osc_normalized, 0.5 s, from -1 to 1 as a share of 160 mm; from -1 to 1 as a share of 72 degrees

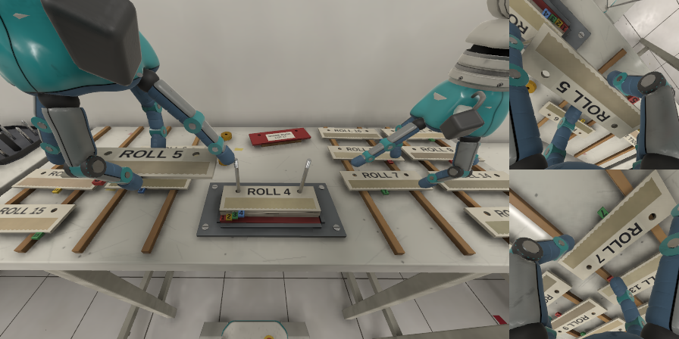R 369 -258 47, -1 0 -100, 100 1 -1, 56, tips 0 -35 123, 93 0 111, 0 35 123, -93 0 111. L 295 114 121, 0 0 -100, -100 0 0, 42, tips 0 27 123, 85 0 117, 0 -28 123, -85 0 117. Base. Head 0 43. Camera 159 0 234, 73 0 -68, 0 -100 0

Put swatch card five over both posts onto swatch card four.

[0.000, 0.000, 0.000, 0.000, 0.000, 0.000, 0.10, 0.000, 0.000, 0.000, 0.000, 0.000, 0.000, 0.000, 0.000, 0.000, 0.000, 0.000, 0.000, -0.036, -0.711, -0.010, -0.004, 0.003, -0.007, 0.57, 0.000, 0.000, 0.000, -0.027, 0.000, 0.016, 0.000, 0.000, 0.000, 0.022, 0.000, 0.009, 0.000, 0.000, 0.000, 0.000, 0.000]
